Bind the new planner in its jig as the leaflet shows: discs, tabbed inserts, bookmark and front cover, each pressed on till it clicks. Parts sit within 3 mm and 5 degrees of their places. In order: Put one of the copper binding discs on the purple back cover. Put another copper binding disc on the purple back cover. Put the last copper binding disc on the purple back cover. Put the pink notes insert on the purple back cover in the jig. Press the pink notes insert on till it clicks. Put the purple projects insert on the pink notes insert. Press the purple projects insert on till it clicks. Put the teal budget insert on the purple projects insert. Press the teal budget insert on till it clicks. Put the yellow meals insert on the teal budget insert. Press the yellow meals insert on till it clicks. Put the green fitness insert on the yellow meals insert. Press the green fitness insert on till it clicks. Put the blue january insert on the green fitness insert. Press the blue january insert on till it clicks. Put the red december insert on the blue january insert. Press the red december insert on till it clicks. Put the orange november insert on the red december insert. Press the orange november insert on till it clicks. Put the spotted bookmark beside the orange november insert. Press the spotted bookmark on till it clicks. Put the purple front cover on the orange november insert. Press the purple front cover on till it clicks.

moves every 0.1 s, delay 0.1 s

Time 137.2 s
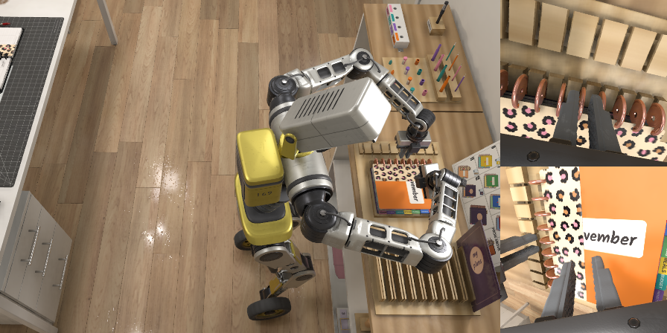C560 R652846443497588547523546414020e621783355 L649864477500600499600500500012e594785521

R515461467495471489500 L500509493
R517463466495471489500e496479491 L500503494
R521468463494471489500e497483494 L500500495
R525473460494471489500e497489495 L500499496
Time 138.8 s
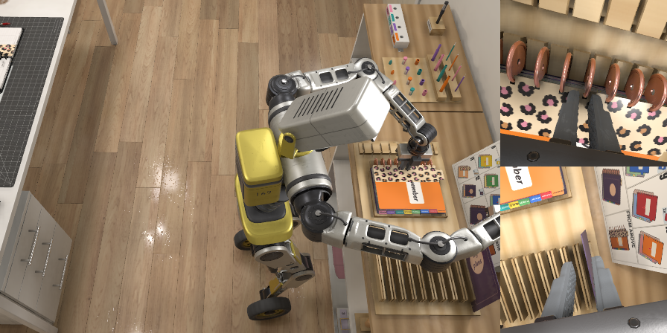C560 R685816391500598521600500501020e620770351 L649866468500600500600500500012e597787512

hold
hold
R503502501
R505502501
R504502501
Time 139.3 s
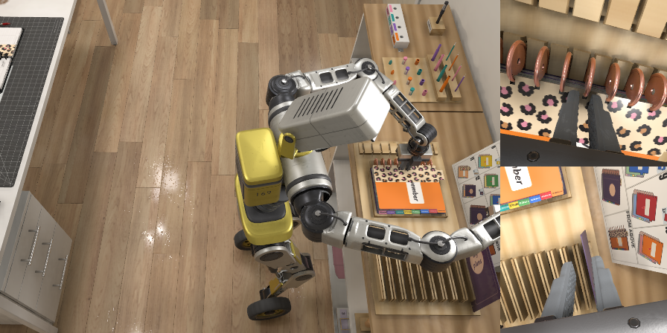C560 R685816392500598521600500500020e620770351 L649866468500600500600500500012e597787512

hold
hold
R502503498 L500512501
R502512486496500500500 L500498503
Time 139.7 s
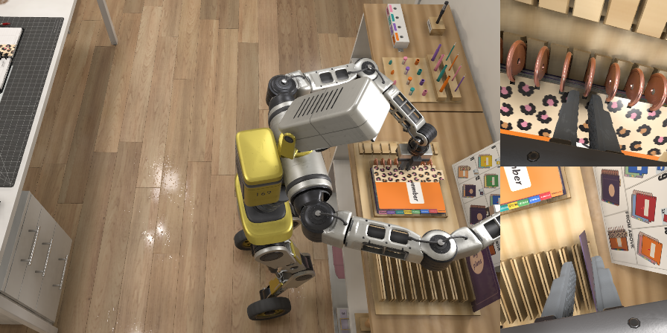C560 R685816392500598521600500500020e620770352 L649866468500600500600500500012e597787512

R502521472492500500500 L500484508499500500500
R500524466490500500500 L500478522493500500500
R498523466490500500500 L499483536486500500500
R499526468491500500500 L500489543483500500500
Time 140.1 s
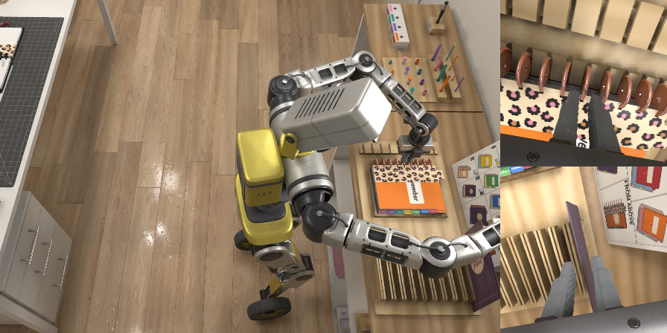C560 R686825380500600509600500500020e619772348 L649860474500600493600500500012e595784518

R500526472492500500500 L500491540484500500500
R500520480 L500495524490500500500
R500511490498500500480 L500498508
R500505496
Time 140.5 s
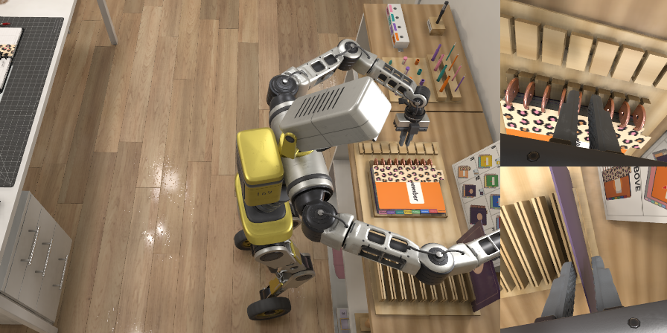C560 R685834370500600500600500500020e618776345 L648857488500597474600500500012e585786532

L500500500500500500500
L500501500
R501498500
R501479501501500500500
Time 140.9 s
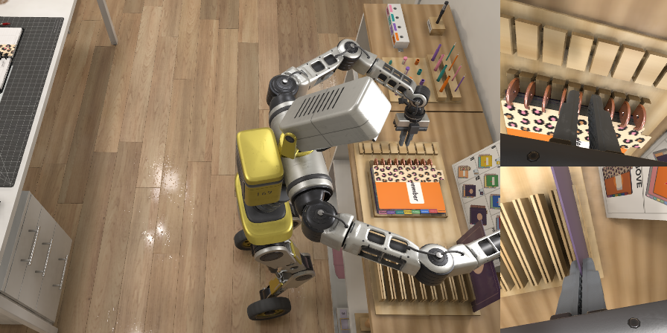C560 R685834369500600500600500500001e618776345 L648857488500597474600500500012e585786532

R501459506
R500457526505500499500
R500469548510500499500
R501479560513500500500
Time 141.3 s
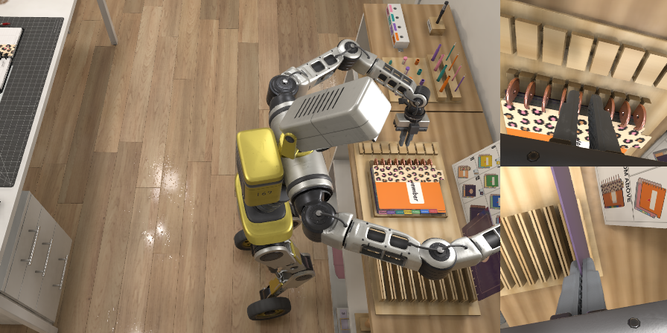C560 R685820377500600506600500500001e618771347 L648857488500597474600500500012e585786532

R501483564514500500500e507494524
R500484564514500500500
R500484564514500500500
R500484564514500500500
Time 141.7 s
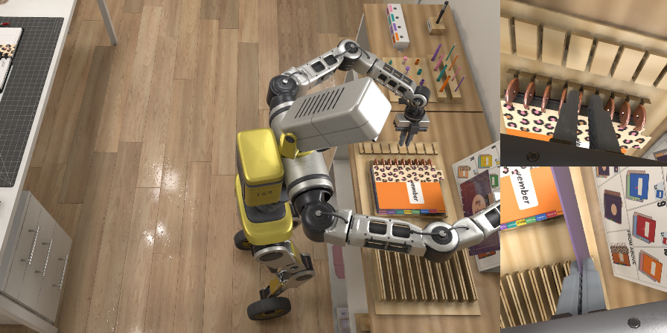C560 R686812404500597526600500500001e621768357 L648857488500597474600500500012e585787532

R498486562513503501500
R489493551511513505500
R479501538508523511500
R474507522505529514500
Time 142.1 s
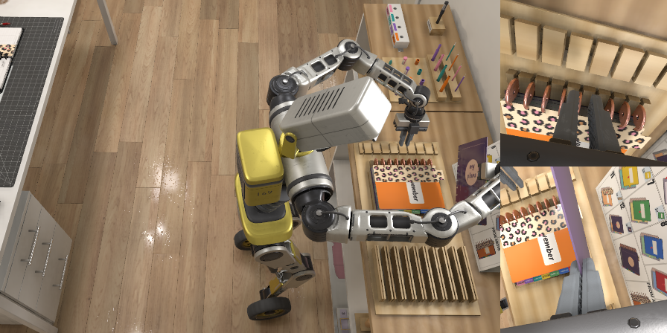C560 R682808429499590543599507488001e623769367 L648857488500597474600500500012e585786532

R472511513502530516500
R472512509502531517500
R472512509502531517500
R472512509501531517500
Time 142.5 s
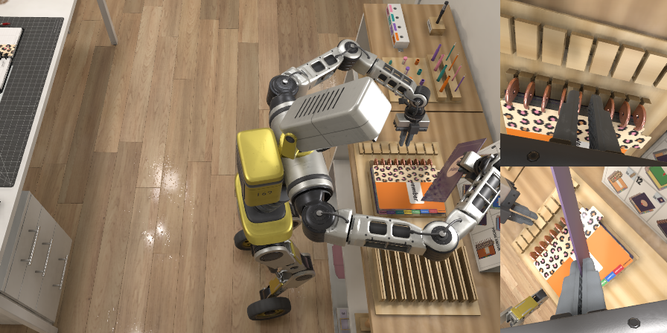C560 R670812435499588547579530446001e622771358 L648857488500597474600500500012e585786532

R472512510501531517500e495496486
R472512510501531516500
R473511510501530516500
R473513510502530517500
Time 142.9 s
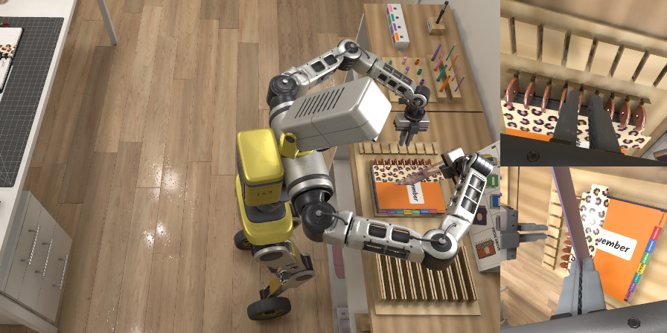C560 R658818439499588548538545419001e620770352 L648857488500597474600500500012e585786532

R476516511502528515500
R484522512501518510500
R493524512500507504500
R498516507
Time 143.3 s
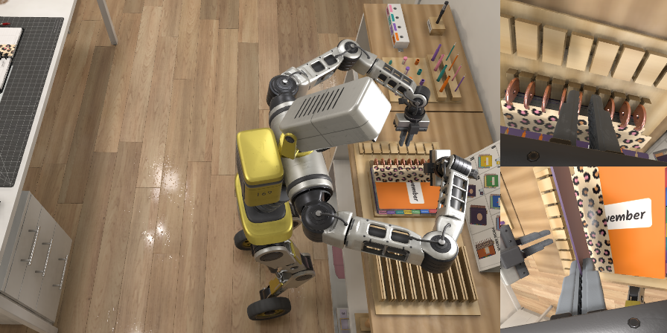C560 R649826444500586550501550414001e620770351 L648857488500597474600500500012e585786532

R500505502500500500500
hold
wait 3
R499499499
R498499499
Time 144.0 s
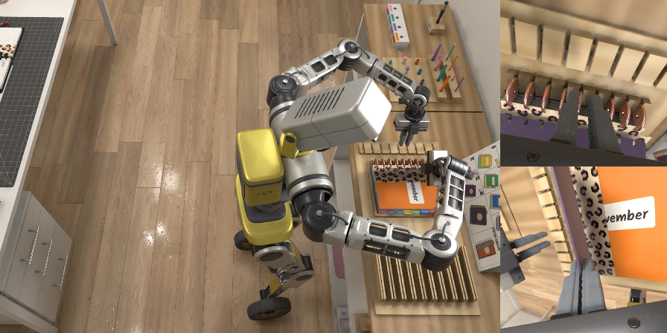C560 R649829446500587550500550413001e620772353 L648857488500597474600500500012e585786532

hold
hold
R500502506500501501500
R500505512
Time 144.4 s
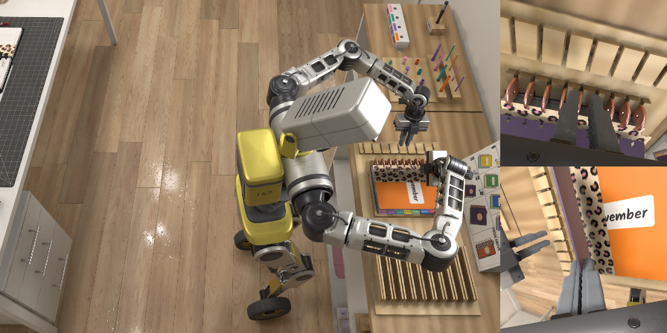C560 R649828445500587550501550413001e620772352 L648857488500597474600500500012e585786532

R499506514
R499504511500500500540
R500502506500500500540
R500501502500500500540
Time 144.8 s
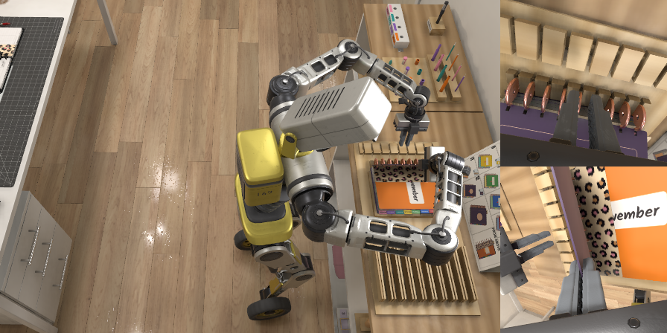C560 R648830450500587550499550413016e622772357 L648857488500597474600500500012e585786532

R500500500501500500540
R500500500501500500540
R500500500500500500535
hold
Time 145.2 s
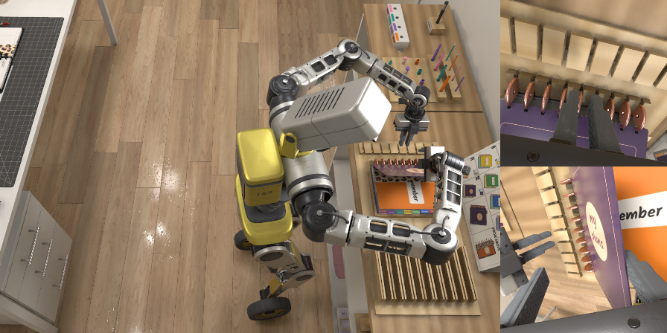C560 R649831451500586550499550414081e622773357 L648857488500597474600500500012e585786532

hold
R500502498
R500515490
R500529480
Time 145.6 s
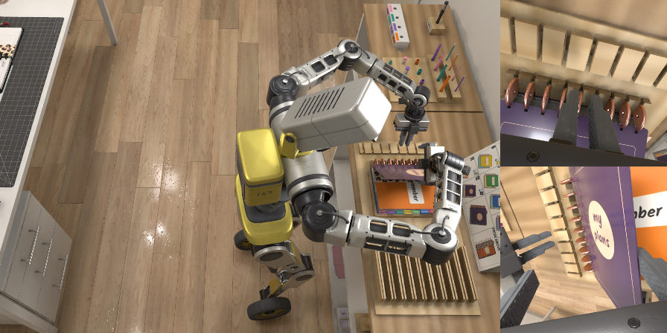C560 R649831451500587550499550413106e622773357 L648857488500597474600500500012e585786532

R500538476
R500540478
R500536483
R500530488 L500501499501500500500
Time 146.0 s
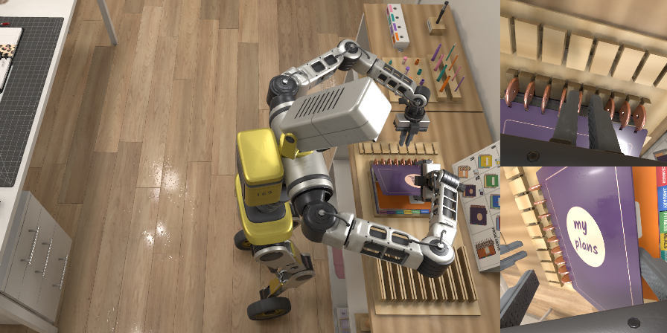C560 R649846442500586550499550414106e620780350 L648857488500597474600500500012e585786532

R500524493e499509499 L500504491507500500500
R500518494e499506499 L500509481514500500500
R500510491e498503495 L501514476517500500500
R500502487e496500490 L500517477516500500500
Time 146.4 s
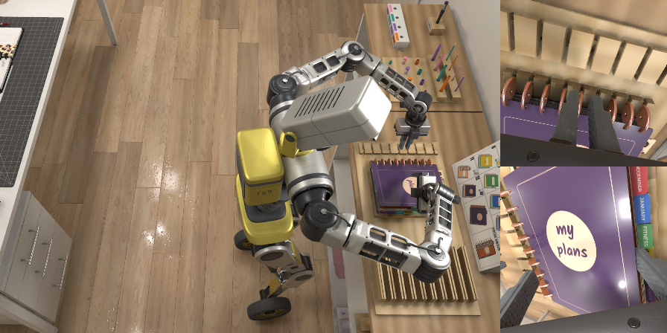C560 R648856438500586550499550414106e619785349 L648859484500599484600500500012e589785528

R500488488 L500516483510500500500
R498478487499498500504 L500515489
R492468481492488497500 L500510493501500500500
R485461472485478494500 L500503495
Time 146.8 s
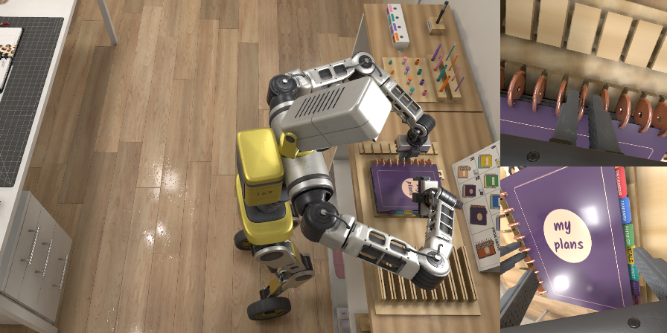C560 R648853432499587550500550413110e617783344 L649866476500600500600500500012e595787517

R481460464483473493500 L499500496
R479463458482472493500 L499499496
R479469453482473493500 L500494497
R479474449483475494500 L500488497
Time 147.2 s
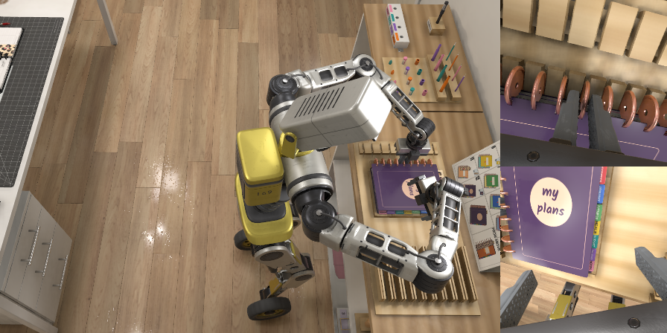C560 R641836418495596527537527411110e614771338 L648867474500600500600500500012e596787516

R479477446484476494500e477483473 L500491491
R481479448486478495500e476487475 L500497483
R488487468491487497500 L500505485e505501489
R496496488 L501509493e503502492
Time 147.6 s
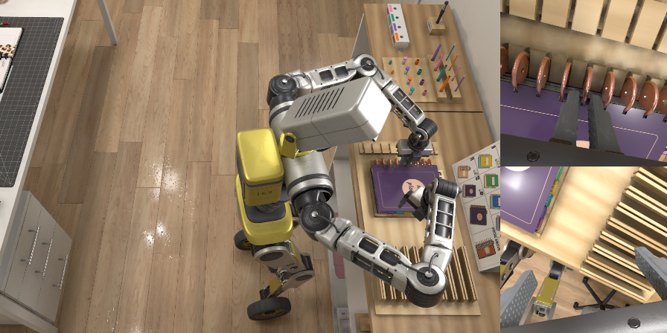C560 R632826395500600504568503426110e604764327 L648864470500600500600500500012e597786514

R500500499498499501500 L501513499
L500515500
hold
L500515500
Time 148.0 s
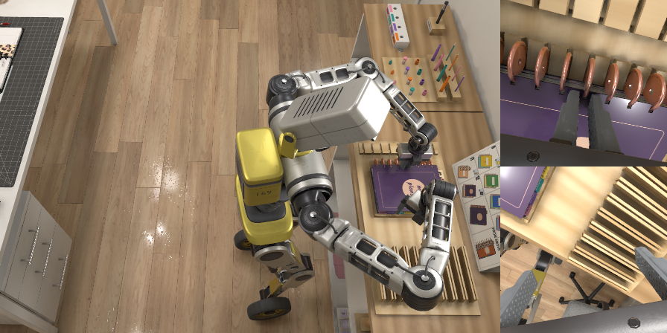C560 R631824393500600500571500429110e604763326 L649866468500600500600500500012e597786512

hold
R502501500
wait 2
R503501500
R504501500
hold
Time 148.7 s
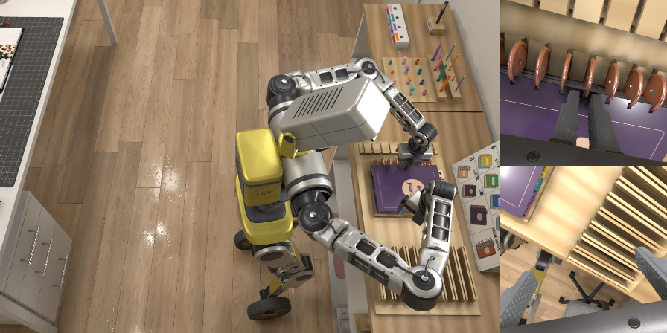C560 R631825392500600500571500429110e604763326 L649866468500600500600500500012e598786512

hold
hold
L500498502
L500482504
R501500500 L499464507
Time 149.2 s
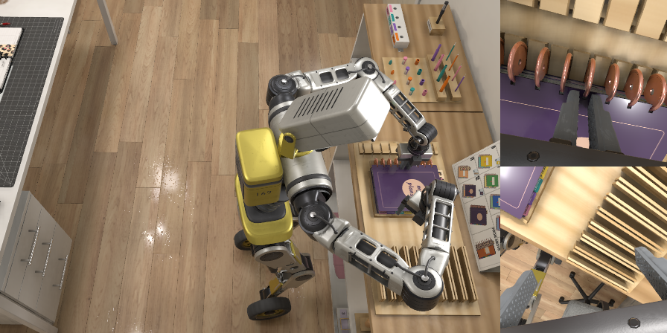C560 R631825392500600500571500429110e604763326 L648866468499600500600501500012e597786512

L494457511500500499540
L486465515500500500540
L479475518500500500540
L475479519500500500540
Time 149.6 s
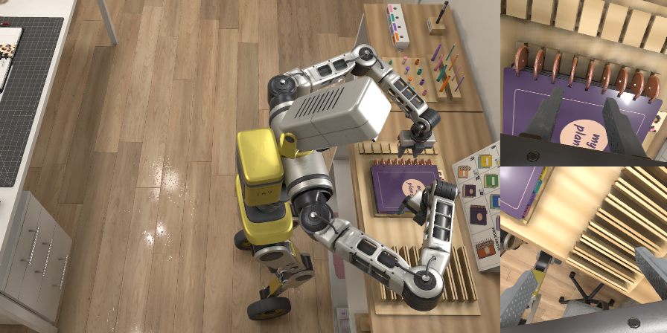C560 R632825392500600500571500429110e604763326 L646850473500600500600500500052e594777520

L475479519500500501540
L475479518
L477480517
L485488511
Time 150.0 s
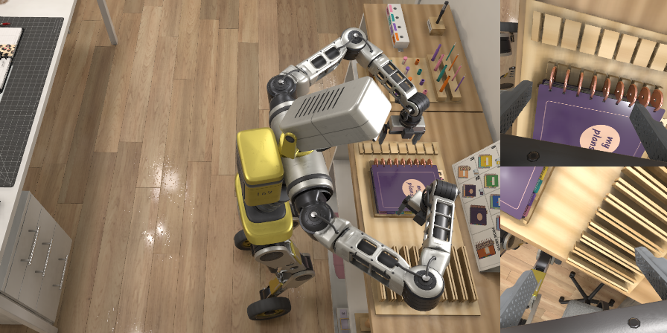C560 R632825392500600500571500429110e604763326 L635840481500600500600500500110e586771532

hold
L500500500
hold
hold
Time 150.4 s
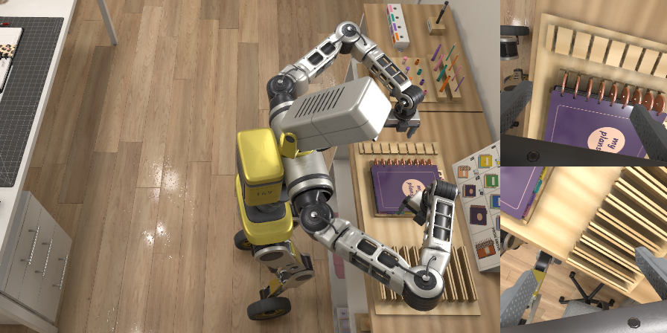C560 R632825392500600500571500429110e604763326 L631837484500600500600500500110e582770535

hold
hold
hold
hold
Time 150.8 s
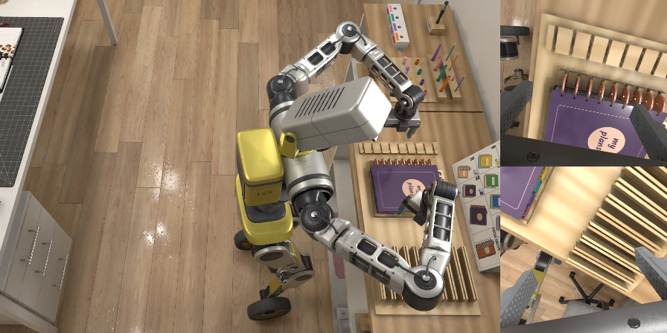C560 R632825392500600500571500429110e604763326 L631837484500600500600500500110e582770535

hold
hold
hold
hold
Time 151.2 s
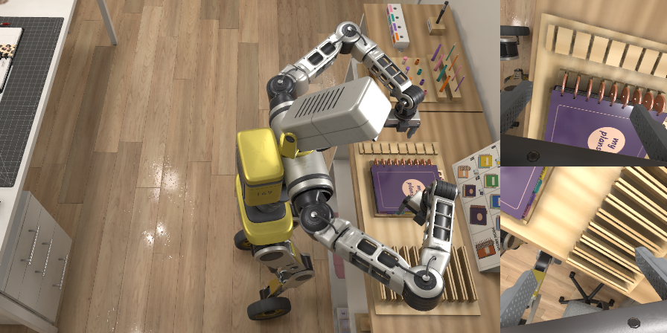C560 R632825392500600500571500429110e604763326 L631837484500600500600500500110e582770535

done
